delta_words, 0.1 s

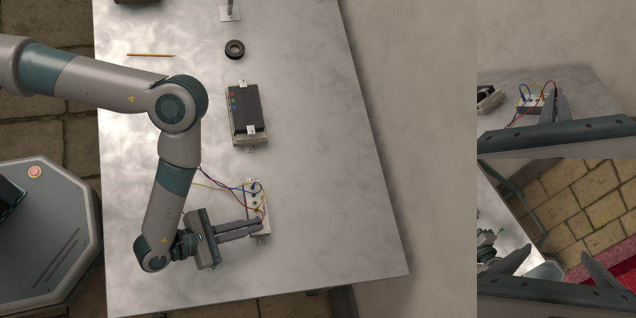R -103 966 -62, 0 100 0, -53 0 -85, 128. L 136 1115 260, 92 26 31, 32 0 -95, 6. Camera 1179, 8 93 36, 100 -8 0

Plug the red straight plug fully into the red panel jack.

R right 0 L left 1 down 8 tipaway 0 close 6
